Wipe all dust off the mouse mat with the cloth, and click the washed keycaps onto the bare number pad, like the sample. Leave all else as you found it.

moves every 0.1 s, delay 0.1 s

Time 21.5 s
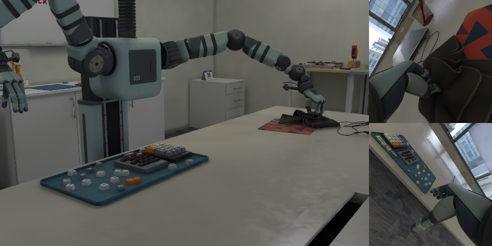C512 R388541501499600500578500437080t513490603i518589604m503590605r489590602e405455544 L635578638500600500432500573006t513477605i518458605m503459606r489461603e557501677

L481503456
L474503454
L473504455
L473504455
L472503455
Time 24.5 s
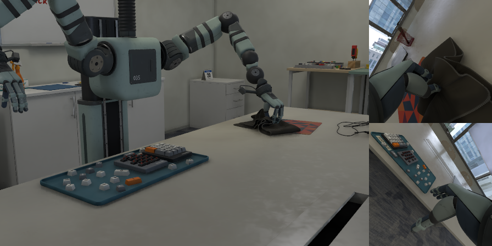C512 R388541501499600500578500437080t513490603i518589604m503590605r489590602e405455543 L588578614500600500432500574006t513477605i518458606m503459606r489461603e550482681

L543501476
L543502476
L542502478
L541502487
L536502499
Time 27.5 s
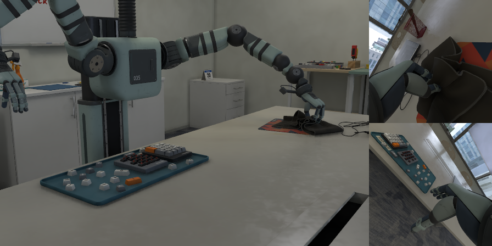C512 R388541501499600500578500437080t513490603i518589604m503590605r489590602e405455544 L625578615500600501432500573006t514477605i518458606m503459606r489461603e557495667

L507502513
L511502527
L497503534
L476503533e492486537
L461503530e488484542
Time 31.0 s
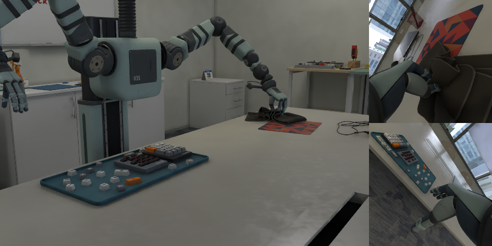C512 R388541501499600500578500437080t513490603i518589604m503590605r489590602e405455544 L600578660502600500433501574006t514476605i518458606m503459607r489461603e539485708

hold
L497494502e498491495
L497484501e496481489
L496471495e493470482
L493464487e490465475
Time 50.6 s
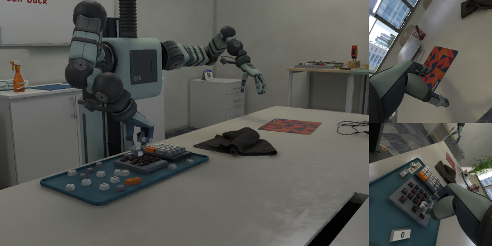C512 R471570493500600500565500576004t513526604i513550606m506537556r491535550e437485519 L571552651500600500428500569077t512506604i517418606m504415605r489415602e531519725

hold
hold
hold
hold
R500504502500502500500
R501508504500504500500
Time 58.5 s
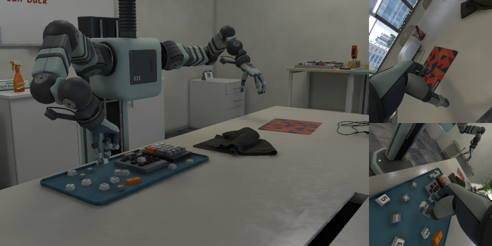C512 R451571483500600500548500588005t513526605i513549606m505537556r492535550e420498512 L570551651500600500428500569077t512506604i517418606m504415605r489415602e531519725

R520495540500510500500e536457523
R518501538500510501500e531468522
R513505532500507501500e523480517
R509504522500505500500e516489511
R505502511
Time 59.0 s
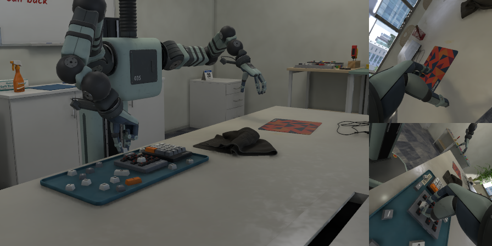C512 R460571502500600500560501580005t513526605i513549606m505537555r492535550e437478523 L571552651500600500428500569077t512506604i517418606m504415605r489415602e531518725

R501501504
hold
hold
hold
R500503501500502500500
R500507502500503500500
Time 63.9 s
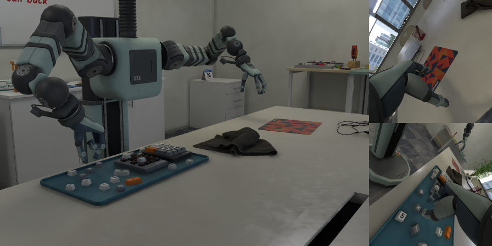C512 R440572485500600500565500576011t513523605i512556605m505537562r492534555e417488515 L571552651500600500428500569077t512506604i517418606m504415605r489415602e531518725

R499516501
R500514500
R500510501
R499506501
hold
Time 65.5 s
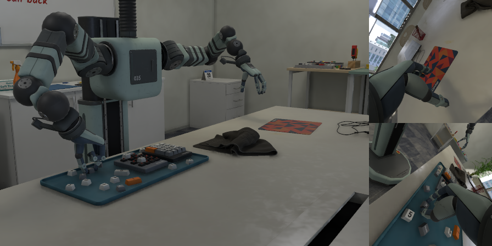C512 R440580485500600500565500576007t513525604i513553605m505537561r492534554e419492513 L571552651500600500428500569077t512506604i517418606m504415605r489415602e531518725

Rt500502500m500500497
Ri500498500r500500498
Rt500502500m500500497r500501498
R500499501t500503500
R500496501i500497499
R500492501500501500500t500504499r500501499
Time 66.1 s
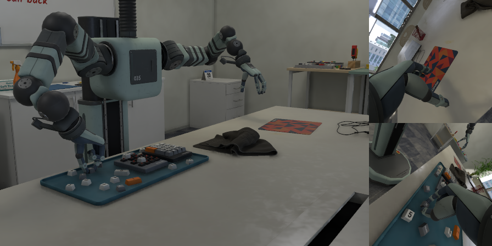C512 R440579485500600500565500576005t513527604i513552605m506537556r492535550e419492514 L571552651500600500428500569077t512506604i517418606m504415605r489415602e531518725

R502482501500506500500i501496499
R505475502500513500500
R510477503500526500500
R515484504500538500500
R517491505500543500500
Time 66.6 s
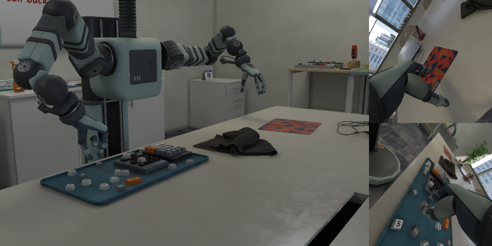C512 R444570486500600500584500554004t513527604i514552605m506537556r491535550e419483517 L570552651500600500428500569077t512506604i517418606m504415605r489415602e531518725

R518496505501544501500
R517499504501544501500
R517500504500545500500
R517500504499545500500
R518500504500545501500
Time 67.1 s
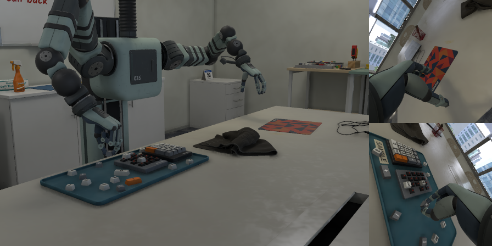C512 R453569488500600501597500475004t513527604i514552605m506537556r491535550e425468528 L571552651500600500428500569077t512506604i517418606m504415605r489415602e531518725

R517500504500545501500
R517500504499544501500
R517501504499544501500
R516502503500544500500e546498530
R516502503500544500500e542503530
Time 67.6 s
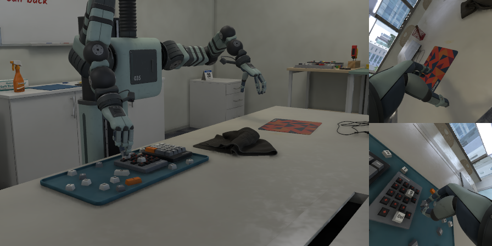C512 R463569490499600500548501412004t513527604i514552605m506537556r491535550e445460542 L571552651500600500428500569077t512506604i517418606m504415605r489415602e531518725

R515501502499543500500
R515501502499544500500
R516502502499545500500
R515502502499542500500
R512502502500536500500
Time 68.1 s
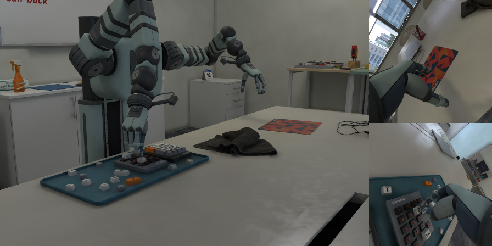C512 R473571492500600500471500404004t513527604i514552605m506537556r491535550e466465556 L571552652500600500428500569077t512506604i517418606m504415605r489415602e531518725

R508501501500527500500
R506501501500518500500
R503500501500510500500
hold
hold
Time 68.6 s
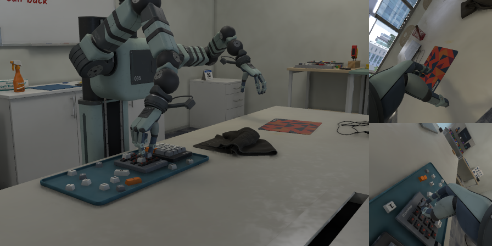C512 R477571492500600500438500421004t513527604i514552605m506537556r491535550e472471557 L571552651500600500428500569077t512506604i517418606m504415605r489415602e531519725

hold
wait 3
R498500499
R498500498
hold
hold
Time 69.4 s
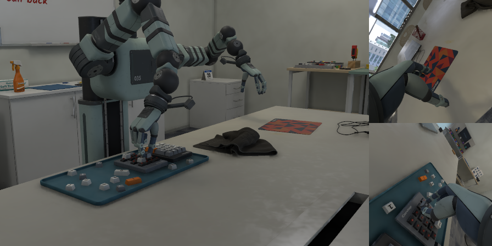C512 R477571492500600500438500421004t513527604i514552605m506537556r491535550e472471557 L571552651500600500428500569077t512506604i517418606m504415605r489415602e531519725

hold
R498503499500502500500
R498506498500504500500
R499507498
R499506499t502504499i500497499
R499503500
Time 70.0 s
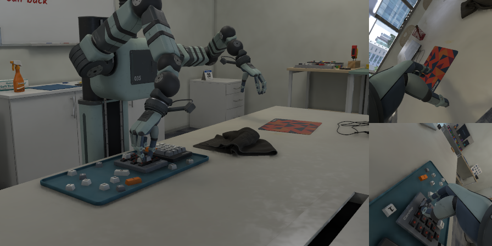C512 R476574491500600500436500423004t513527604i514552605m506537556r491535550e473473555 L571552651500600500428500569077t512506604i517418606m504415605r489415602e531519725

hold
hold
hold
Rt499503499
hold
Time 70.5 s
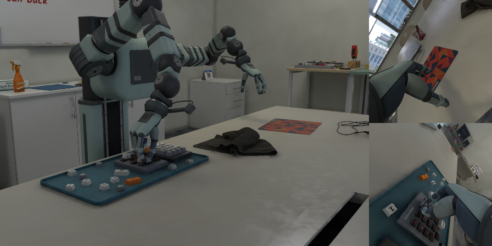C512 R476574491500600500436500423004t514527604i513552605m506537556r491535550e473474555 L571552651500600500428500569077t512506604i517418606m504415605r489415602e531519725

hold
R499500501500496499500
R498500502500492499500
R498499502500493500500
hold
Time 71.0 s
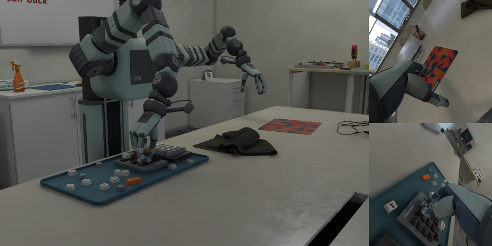C512 R476574492500600500441500419004t513527604i513552605m506537556r491535550e472473556 L571552651500600500428500569077t512506604i517418606m504415605r489415602e531519725

hold
hold
hold
R499500499500502500500
R499500499500504500500
R499500499500504500500
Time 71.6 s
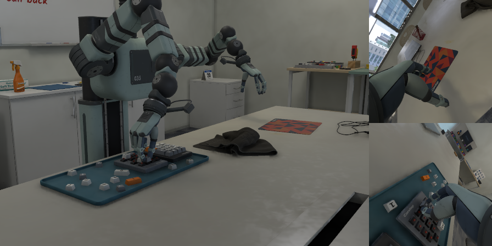C512 R476574492500600500441500419004t513527604i513552605m506537556r491535550e472473556 L571552651500600500428500569077t512506604i517418606m504415605r489415602e531519725

hold
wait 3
Rt500502500i500498500
Rt501500500i500499500
R499498500t500499500i500501500
R499495500
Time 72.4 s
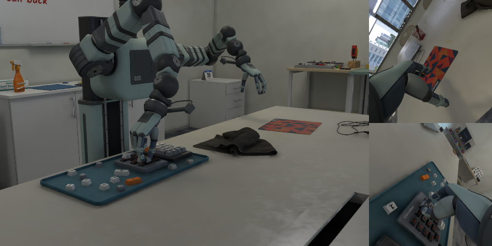C512 R476574491500600500439500421005t513527604i513552605m506537556r491535550e473473555 L571552651500600500428500569077t512506604i517418606m504415605r489415602e531519725

R493494496500494499500
R483494489500485499500
R474495483500477500500 L498499500
R469497480500472500500
R471499481500473499500
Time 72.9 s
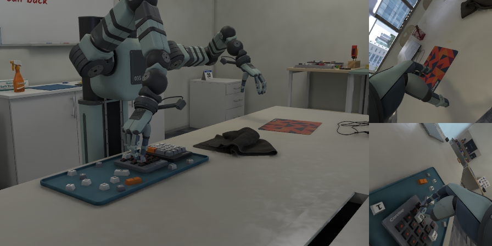C512 R471571487500600500455500411006t514526604i513553605m506537556r491535550e468469554 L571552652500600500428500569077t512506604i517418606m504415605r489415602e531519725

R477502486500480499500
R486502492500488500500
hold
hold
R499500500500500500500
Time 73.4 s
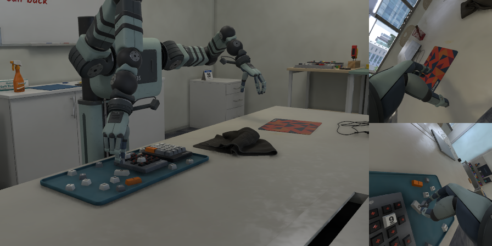C512 R461572481500600500485500401006t514526604i513553605m506537556r491535550e460466546 L571552651500600500428500569077t512506604i517418606m504415605r489415602e531519725

R499500500
hold
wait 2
Rt499501501i499499501m500500506r500498506
Rt499502501i500498501
Rt499503500i500496500
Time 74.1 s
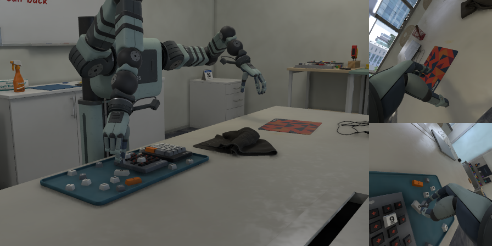C512 R461572481500600500485500401006t513526604i513553605m506536557r492535551e460466546 L571552652500600500428500569077t512506604i517418606m504415605r489415602e531519725

Rt500505500i501494500
Rt500503499i500496499
Rt501506498i501493498m500500498r500501498
Rm500500497r500500497
Rt501508498i501493498
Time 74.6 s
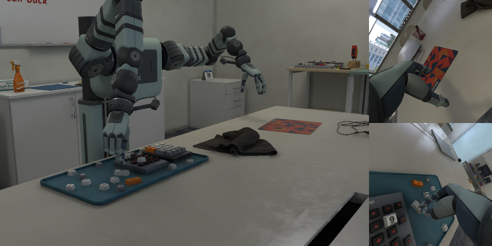C512 R461572481500600500485500401004t513527605i513551606m506537562r491534555e460466546 L571552652500600500428500569077t512506604i517418606m504415605r489415602e531519725

Rm500500497r500500498
Rr500500498
hold
R504499504500505500500m500500498r500501498
R514497511500515500500
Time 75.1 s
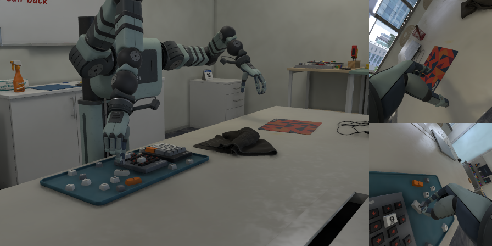C512 R461572481500600500484500401003t513528605i513551606m506537557r492534551e460466546 L571552651500600500428500569077t512506604i517418606m504415605r489415602e531519725

R524496517500524500500
R529497521500529500500
R526499519499527500500
R519501514500520500500
R511501509500512500500
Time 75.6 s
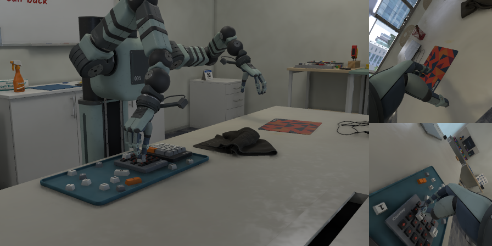C512 R474571490500600500444500417003t513528605i513551606m506537556r491535550e469469555 L571552652500600500428500569077t512506604i517418606m504415605r489415602e531519725

R504501503500505500500
R500500501
hold
hold
hold
R499503499500501500500
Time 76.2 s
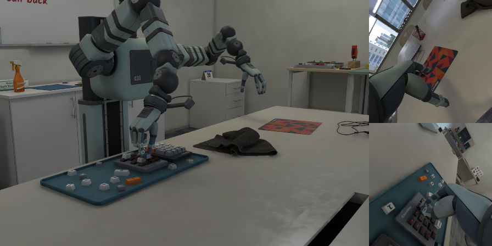C512 R476571492500600500438500421003t513528605i513551606m506537556r491535550e471471556 L571552652500600500428500569077t512506604i517418606m504415605r489415602e531519725

R499506498
R499507498500501500500
R499505499
hold
hold
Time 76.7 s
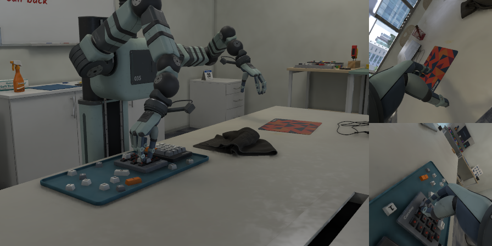C512 R476574491500600500437500422003t513528605i513551606m506537556r491535550e472473555 L571552651500600500428500569077t512506604i517418606m504415605r489415602e531519725

R499500500
R499500500
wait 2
Rt500504499i500496499
Rt501500500i500499500
Rt500499500i500501500
Rt500499500
Rt500499500i500501500
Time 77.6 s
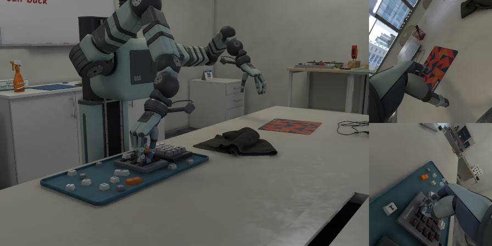C512 R476574491500600500437500422005t513526605i513552606m506537556r491535550e472473555 L571552652500600500428500569077t512506604i517418606m504415605r489415602e531519725

Rt500499500i500501500
Rt500495500i500505500
Ri500505500m500499503r500499503
Rt500495500i500505500m500500504r500499504
Rt499495500i499505500m500500504r500499504
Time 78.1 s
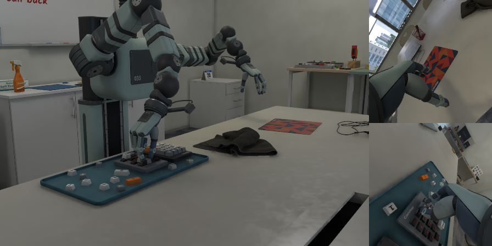C512 R476574491500600500437500422008t513524604i513554605m506536557r492534551e472473555 L571552652500600500428500569077t512506604i517418606m504415605r489415602e531519725

Rt499496500i499505500m499501503r500500503
Ri499505500
R498499500t500501500i499504500m500500502
R498496500
R493494496500494500500i500501500
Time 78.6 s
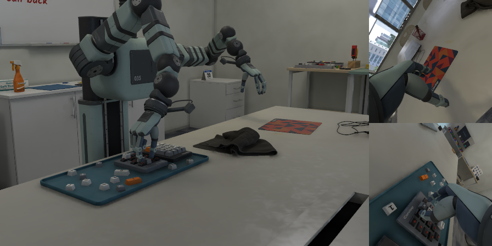C512 R476574491500600500437500422015t512520605i512559605m505537562r491534555e472473555 L571552651500600500428500569077t512506604i517418606m504415605r489415602e531519725

R484493489500484500500i500498500
R475495483501476499500e485488492
R469497479501471499500i500498500
R471500481500472499500
R478502486500479500500
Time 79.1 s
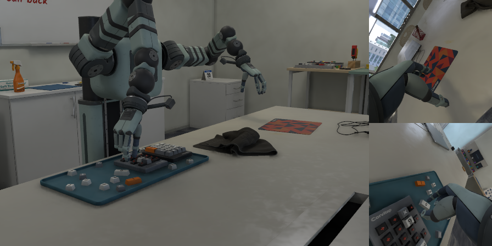C512 R466571484500600500470500405014t513521605i512558605m506537562r491534555e466468552 L571552652500600500428500569077t512506604i517418606m504415605r489415602e531519725

R487502492499487500500
hold
hold
R499499500
hold
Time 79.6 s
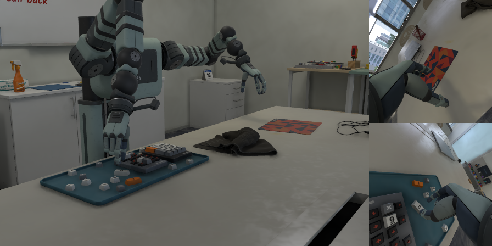C512 R461572481500600499485499401013t513521605i512558605m506537562r491534555e460466547 L571552652500600500428500569077t512506604i517418606m504415605r489415602e531519726

hold
hold
R499507499501500500500
R499514498
R500516498
R499514499
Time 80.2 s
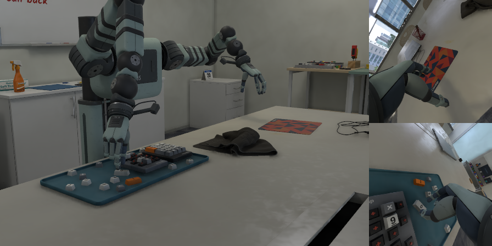C512 R461575480500600500485500401013t513521605i512558605m506537562r491534555e461468545 L571552652500600500428500569077t512506604i517418606m504415605r489415602e531519726

R499510501
R499505501
R499502500
hold
hold
hold
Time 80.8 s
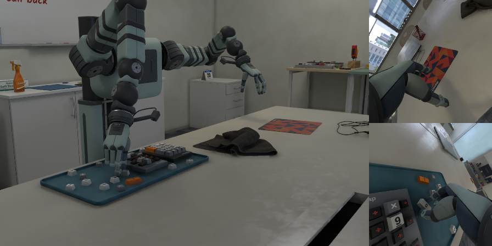C512 R461579480500600500485500401013t513521605i512558605m506537562r491534555e462472543 L571552652500600500428500569077t512506604i517418606m504415605r489415602e531519726

hold
Rt500503500i500497500
Rt500505500i500495500
Rt500505500
Rt500505500i501494500
Rt500504500i501494500
Rt500504500i501494500
Rt500501499i500497499
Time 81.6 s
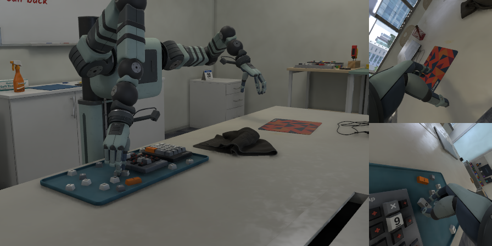C512 R461579480500600500485500401005t513527605i513554606m506537562r491534555e462472543 L571552652500600500428500569077t512506604i517418606m504415605r489415602e531519726

Rt500505498i501493497m500500499r500500499
Rt500506498i501492497m500500497r500500497
Ri501493498
Rm500500497
Rm500500497r500500498
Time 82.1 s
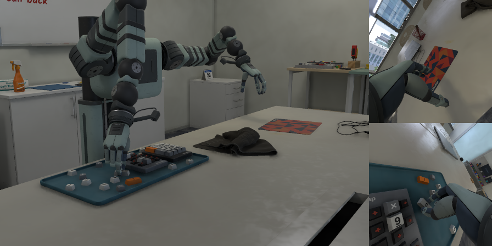C512 R461579480500600500485500401004t513527604i513551605m506537560r492534553e462472543 L571552651500600500428500569077t512506604i517418606m504415605r489415602e531519725

Rr500500498
R499498500
R499495500
R499487502500498500500m500500498r500501499
R500477506500494500500
R501475515500484499500
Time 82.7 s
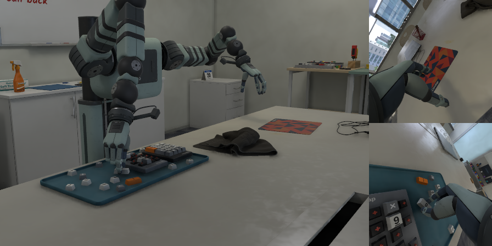C512 R461577480500600500486500401004t513527604i513551605m506537557r492534550e461470544 L571552651500600500428500569077t512506604i517418606m504415605r489415602e531519726

R503483529500469499500
R504492538500459499500
R506499541500456499500
R505502538500458500500
R505504533500463500500
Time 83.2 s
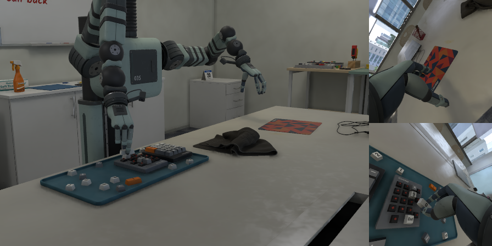C512 R463569496500600500541500409004t512527604i513551605m506537555r492535550e448458547 L571552652500600500428500569077t512506604i517418606m504415605r489415602e531519726

R504504526500471499500
R502503519500479499500
R500501512500487500500
hold
R499500501
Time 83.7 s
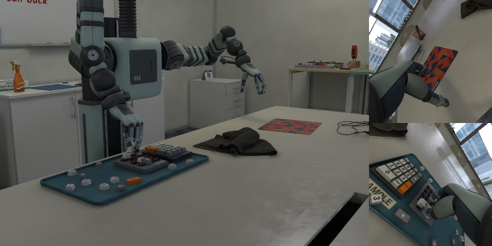C512 R465571508500600500578499437004t512527604i513551605m506537555r492535550e435458540 L571552651500600500428500569077t512506604i517418606m504415605r489415602e531518725

R499500500501500500500
Rt502506499i501495499
R499500499500500500500
hold
hold
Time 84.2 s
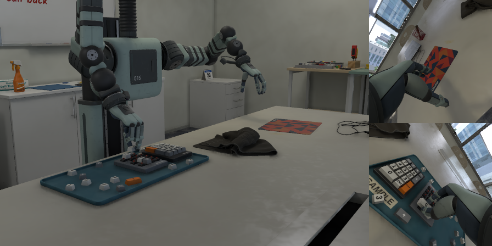C512 R465571508500600500579500438004t513528605i513552606m506537555r492535550e434458540 L571552651500600500428500569077t512506604i517418606m504415605r489415602e531518725

hold
R499503499500503500500
R498506499500506500500
R499506499500505500500
R499505500500503500500t500506498i501493498
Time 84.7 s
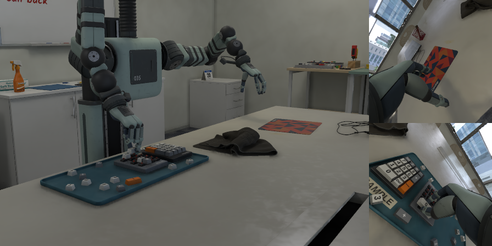C512 R465572508500600500576500435004t514528605i513552606m506537555r492535550e436459540 L571552651500600500428500569077t512506604i517418606m504415605r489415602e531519725

R499503500
hold
hold
hold
hold
R498500500500497500500
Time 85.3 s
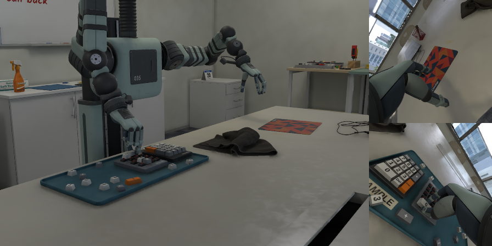C512 R465574508500600500574500433004t514528604i513552606m506537555r492535550e437460539 L571552651500600500428500569077t512506604i517418606m504415605r489415602e531519725

R498500500500494500500
R499499500500495499500
R499499500
hold
hold
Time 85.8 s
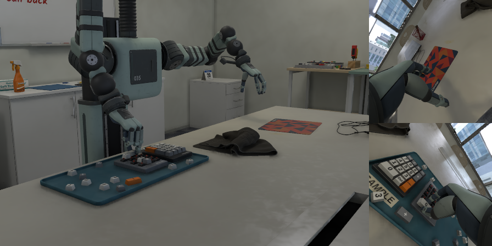C512 R465574508500600500578500438004t514528604i513552606m506537555r492535550e435460537 L571552651500600500428500569077t512506604i517418606m504415605r489415602e531519725

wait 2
Rt499504499i500495499
Rt500501500i500498500
Rt500499500i500501500
hold
Rt500499500i500501500
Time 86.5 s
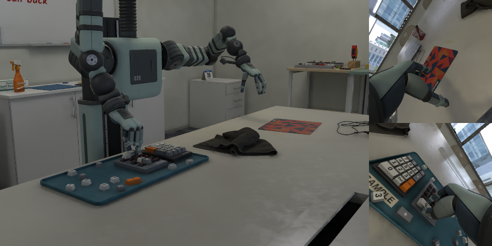C512 R465574508501600500578500437005t513527605i513553606m506537555r492535550e435460537 L571552651500600500428500569077t512506604i517418606m504415605r489415602e531519725

Ri500501500
Rt501497500i500503500
Rt500495500i500505500m500500502r500500502
Ri500504500m500500504r500499503
Rt499497500r500499504
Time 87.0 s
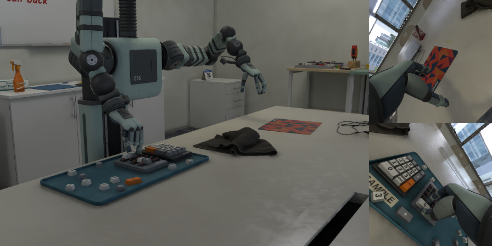C512 R465574508501600500578500437011t513523605i513557606m506537556r492535551e435460537 L571552651500600500428500569077t512506604i517418606m504415605r489415602e531519725

Rm499500505r500499503
Rr500500503
Ri500499499m500500502
R499497500m500500501r500500501
R498493499500499500500
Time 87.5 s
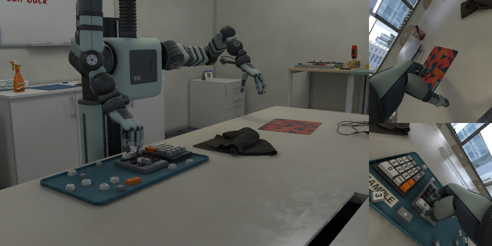C512 R465574508501600500578500438013t513521605i513558605m505537562r492534555e435460537 L571552651500600500428500569077t512506604i517418606m504415605r489415602e531519725

R494487494500495500500
R489483486500488500500
R479488471500476500500
R468496457500466499500
R462503450500461499500
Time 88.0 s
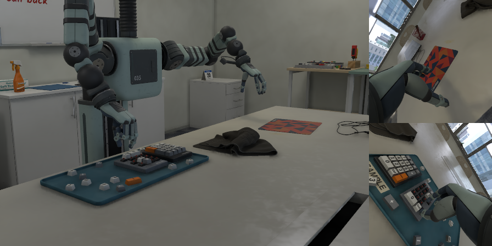C512 R459568499500600500591500459013t513521605i513557605m505536562r492534555e426458537 L571552652500600499428500569077t512506604i517418606m504415605r489415602e531519725

R462506451500460499500
R466506458500464499500
R471506465499470500500
R478504474499478500500
R485503482500485500500
